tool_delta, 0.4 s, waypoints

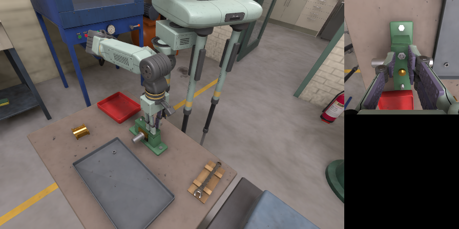R -25 503 464, 0 100 0, -70 0 -71, 22. Base. Camera 620, 6 69 73, 100 -8 0

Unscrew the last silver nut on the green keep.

R500500500500500611500 B500500500
